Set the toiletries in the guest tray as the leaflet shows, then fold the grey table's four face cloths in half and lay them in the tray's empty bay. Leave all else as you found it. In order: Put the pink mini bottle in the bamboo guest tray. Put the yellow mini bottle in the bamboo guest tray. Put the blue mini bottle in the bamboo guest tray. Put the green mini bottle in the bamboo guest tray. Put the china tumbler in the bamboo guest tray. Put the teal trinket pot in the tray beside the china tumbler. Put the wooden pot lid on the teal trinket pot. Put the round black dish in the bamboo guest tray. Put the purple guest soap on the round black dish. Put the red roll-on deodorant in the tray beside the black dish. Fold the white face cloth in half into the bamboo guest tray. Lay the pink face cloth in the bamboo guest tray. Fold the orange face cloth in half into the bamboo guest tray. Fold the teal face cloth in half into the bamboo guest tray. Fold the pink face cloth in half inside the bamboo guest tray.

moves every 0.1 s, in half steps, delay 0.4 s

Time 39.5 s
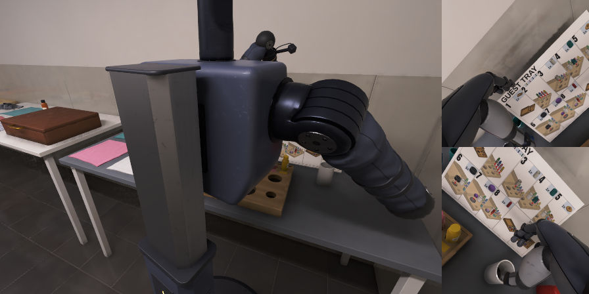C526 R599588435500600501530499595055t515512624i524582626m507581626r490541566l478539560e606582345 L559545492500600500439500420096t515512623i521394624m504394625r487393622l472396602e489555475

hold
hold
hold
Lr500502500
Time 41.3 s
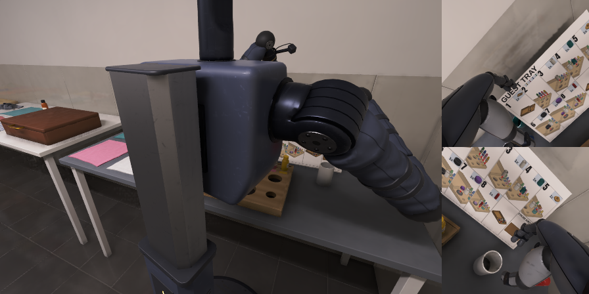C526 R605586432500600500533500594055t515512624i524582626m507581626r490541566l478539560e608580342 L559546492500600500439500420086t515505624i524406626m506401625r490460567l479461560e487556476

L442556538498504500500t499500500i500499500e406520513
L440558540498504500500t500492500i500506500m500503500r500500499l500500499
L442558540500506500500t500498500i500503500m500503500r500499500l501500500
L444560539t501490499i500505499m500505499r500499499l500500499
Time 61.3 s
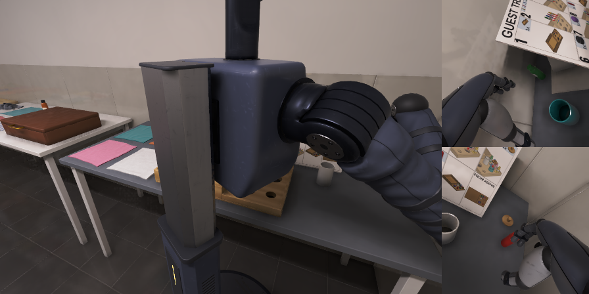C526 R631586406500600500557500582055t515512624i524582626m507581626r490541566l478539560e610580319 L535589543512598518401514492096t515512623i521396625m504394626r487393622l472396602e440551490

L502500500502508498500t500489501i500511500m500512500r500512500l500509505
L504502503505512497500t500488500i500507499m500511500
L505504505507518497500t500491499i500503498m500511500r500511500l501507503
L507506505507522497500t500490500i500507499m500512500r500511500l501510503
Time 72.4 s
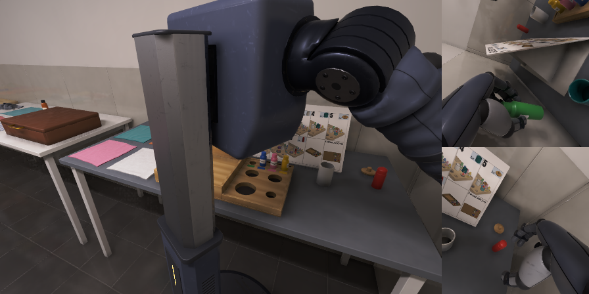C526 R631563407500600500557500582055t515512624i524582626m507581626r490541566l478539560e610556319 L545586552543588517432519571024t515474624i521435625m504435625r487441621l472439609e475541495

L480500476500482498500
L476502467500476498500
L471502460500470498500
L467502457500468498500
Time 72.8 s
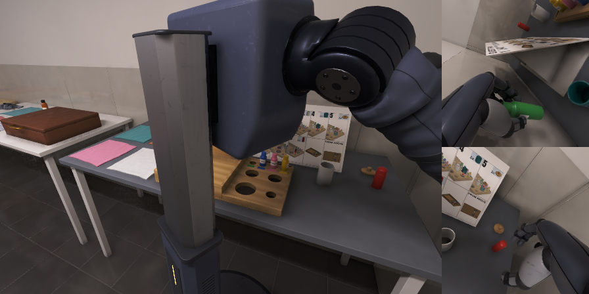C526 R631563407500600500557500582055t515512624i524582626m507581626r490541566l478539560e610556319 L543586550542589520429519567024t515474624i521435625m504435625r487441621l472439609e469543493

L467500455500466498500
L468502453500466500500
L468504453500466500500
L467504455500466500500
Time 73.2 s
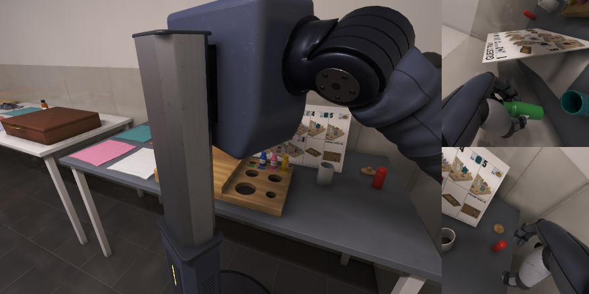C526 R631563407500600500557500582055t515512624i524582626m507581626r490541566l478539560e610556319 L536587542537588530415519548024t515474624i521435625m504435625r487441621l472439609e448545486

L467504457498466500500
L467504457498468498500
L470506454500470498500
L474506451498470500500
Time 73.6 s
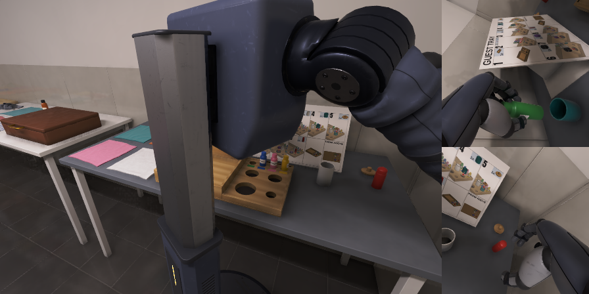C526 R631563407500600500557500582055t515512624i524582626m507581626r490541566l478539560e610556319 L529587533528588538405519525024t515474624i521435625m504435625r487441621l472439609e430537480

L476504451498466500500
L478504453500464500500
L484502454500464500500
L493504450500466502500
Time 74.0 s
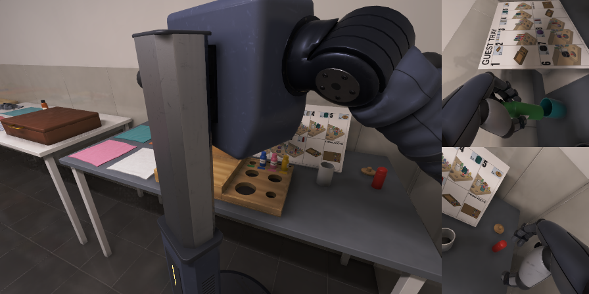C526 R631563407500600500557500582055t515512624i524582626m507581626r490541566l478539560e610556319 L523588524521588543402521506024t515474624i521435625m504435625r487441621l472439609e421531474

L499506447500466502500
L508504445500466502500
L512502443498466502500
L519504442498466502500
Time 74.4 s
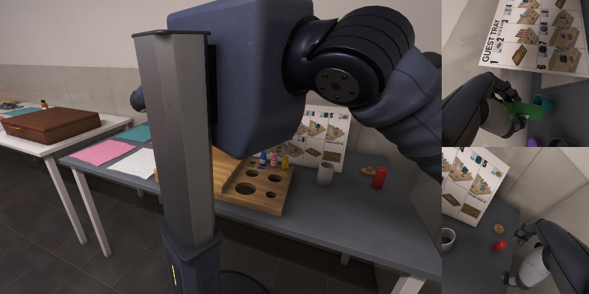C526 R631562407500600500557500582055t515512624i524582626m507581626r490541566l478539560e610556319 L520589514510588546404521480024t515474624i521435625m504435625r487442621l472439609e420553454

L523504441500466502500
L525504440500466502500
L526504438498466502500
L526504438498466502500
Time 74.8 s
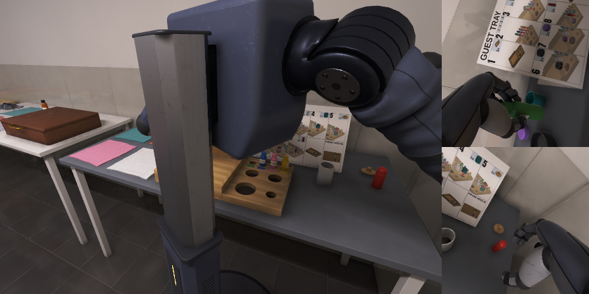C526 R631563407500600500557500582055t515512624i524582626m507581626r490541566l478539560e610556319 L521590502497589546412520456024t515474624i521435625m504435625r487442621l472439609e430570438

L525502440498466502500e564528459
L523502441498466502500e550518491
L523504443498466502500e548514505
L522506445498468502500e549514509
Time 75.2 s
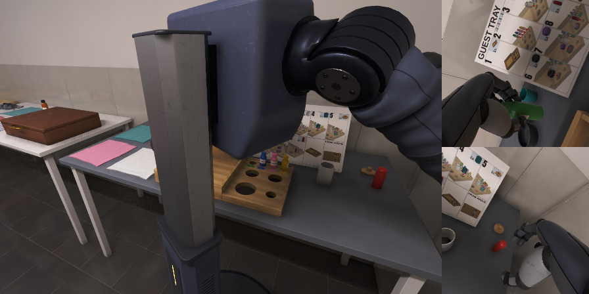C526 R631563407500600500557500582055t515512624i524582626m507581626r490541566l478539560e610556319 L527591487484590542428518433024t515474624i521435625m504435625r487442621l472439609e447582423

L522508447500470502500e551512499
L518516455500474502500e546510480
L515524464498480502500e536506470
L511532475498486502500e519502475
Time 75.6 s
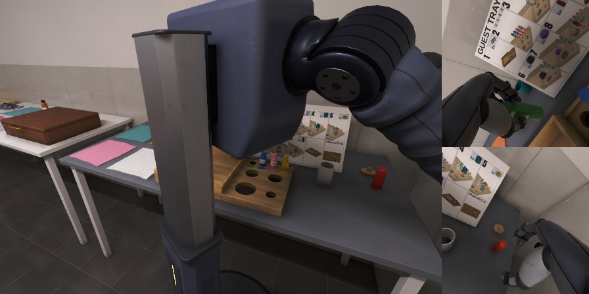C526 R631563407500600500557500582055t515512624i524582626m507581626r490541566l478539560e610556319 L531592476475590536444517419024t515474624i521435625m504435625r487442621l472439609e458585422

L507536485498492500500
L504538491500496500500
L501540494500498500500
L502540498
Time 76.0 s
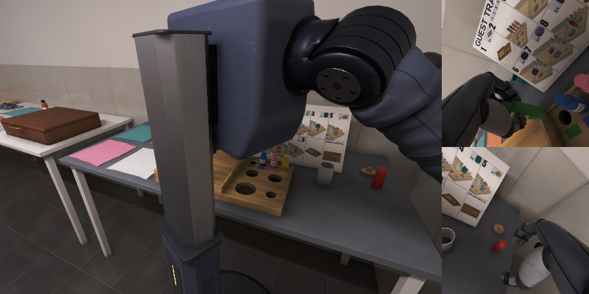C526 R631563406500600500557500582055t515512624i524582626m507581626r490541566l478539560e610556319 L535597467469590531458516411024t515474624i521435625m504435625r487442621l472439609e465587417

L502538500e489500514
L502532500e489500526
L500524500e491500525
L500512500e496498513
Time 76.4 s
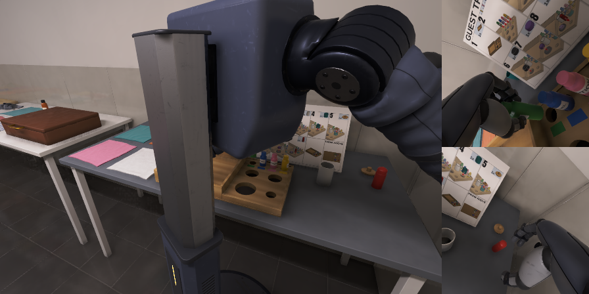C526 R631563406500600500557500582055t515512624i524582626m507581626r490541566l478539560e610556319 L535606466468590530459516410024t515474624i521435625m504435625r487442621l472439609e463586415

Le499500506
L500500498
hold
hold
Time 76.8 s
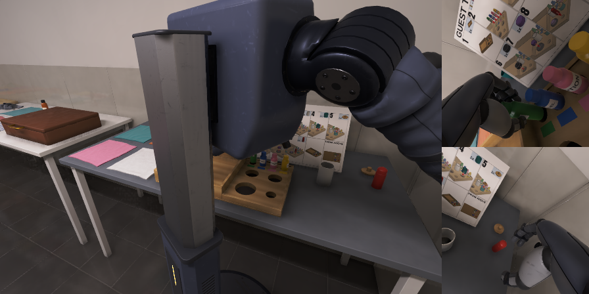C526 R631563407500600500557500582055t515512624i524582626m507581626r490541566l478539560e610556319 L535610466468590530459516410024t515474624i521435625m504435625r487442621l472439609e462586420

L498500502
L496502499
L496506499
L498510500
L500514500e499498508
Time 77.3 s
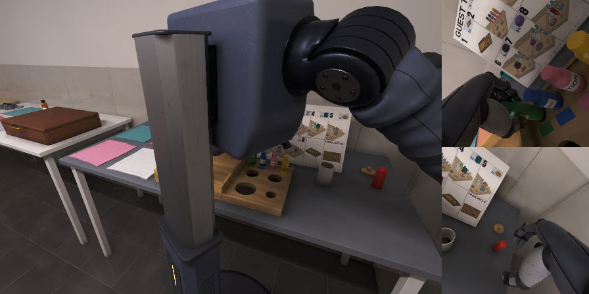C526 R631563407500600500557500582055t515512624i524582626m507581626r490541566l478539560e610556319 L535610466468590530459516410024t515474624i521435625m504435625r487442621l472439609e461586420

L500514500e497498516
L500514500e498498520
L500514500e498498520
L500514500e497498514
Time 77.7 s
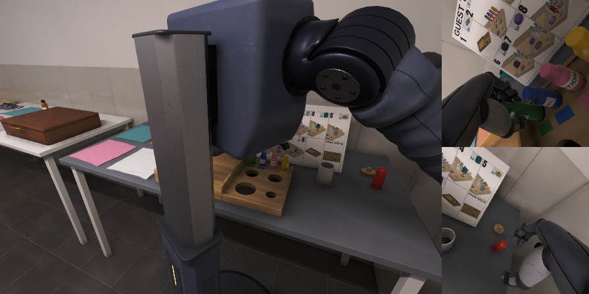C526 R631562407500600500557500582055t515512624i524582626m507581626r490541566l478539560e610556319 L535613466468590530459516410024t515474624i521435625m504435625r487442621l472439609e460586420

L500512500
L500508500
hold
hold
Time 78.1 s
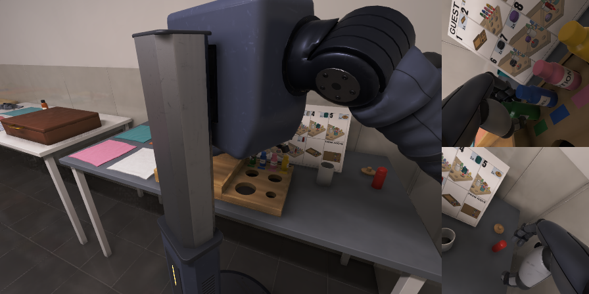C526 R631563407500600500557500582055t515512624i524582626m507581626r490541566l478539560e610556319 L535615466468590530459516410024t515474624i521435625m504435625r487441621l472439609e460586424

Lt501486497i500508498m501505499
Lt500495499i500503499m500502499
Lt500501500i500499500m500499500r500499500l500499500
Lt500502500i500498500m500498500r500498500l500498500
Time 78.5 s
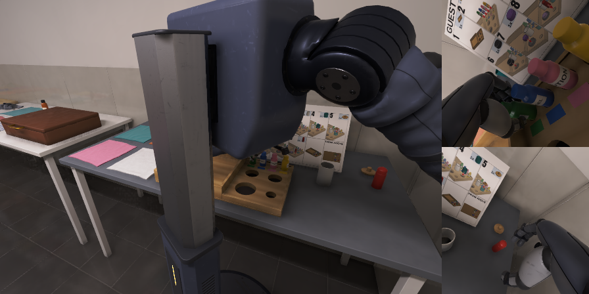C526 R631563407500600500557500582055t515512624i524582626m507581626r490541566l478539560e610556319 L535617466468590530459516410024t515474624i521435625m504435625r487442621l472439609e459585424

Lt500503500i500497500m500497500r500496500l500496500
Lt500504500i500496500m500496500r500495500l500495500
Lt500510500i500489500m500489500r500487500l500484500
Lt500508500l499485500
Lr500489500l500488500
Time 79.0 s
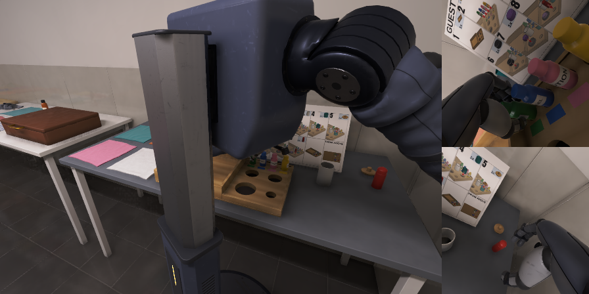C526 R631563407500600500557500582055t515512624i524582626m507581626r490541566l478539560e610556319 L535617466468590530459516410028t514476624i521433625m504433626r487440621l472437609e459585424

Lt501501500r500492500l501495500
hold
hold
hold
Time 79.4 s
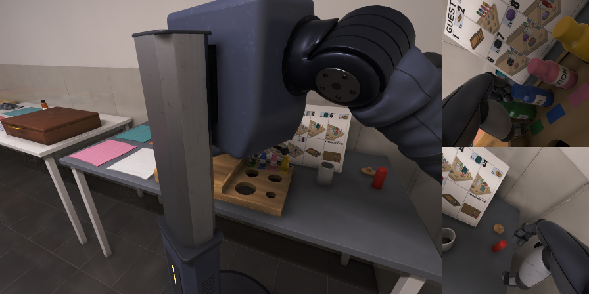C526 R631563407500600500557500582055t515512624i524582626m507581626r490541566l478539560e610556319 L535617466468590530459516410048t514485624i521422626m504422626r487426621l472421609e459585424

hold
L500490500
L500478500
L500464500
L500454500
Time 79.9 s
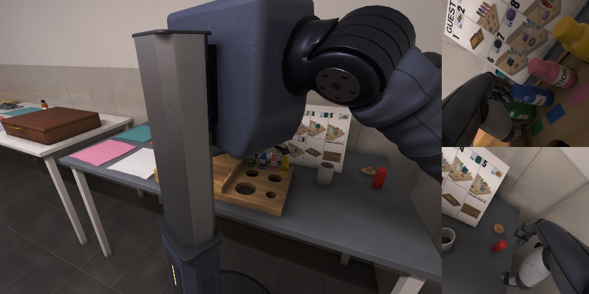C526 R631563407500600500557500582055t515512624i524582626m507581626r490541566l478539560e610556319 L535617466468590530459516410048t515485624i521422626m504422626r487422621l473420609e459585424

L500444500
L500440502
L498442512498502500500
L495448526494508497500e505500529
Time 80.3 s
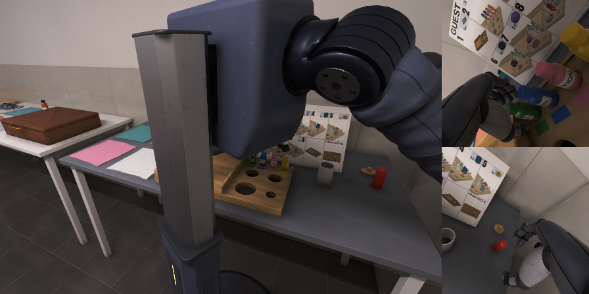C526 R631563407500600500557500582055t515512624i524582626m507581626r490541566l478539560e610556319 L535610466469590530459516410048t515485624i521422626m504422626r487422621l473420609e461586424

L491462549491514494500e485494546
L487476569489520494500
L486484579487524492500
L485488583486526489500
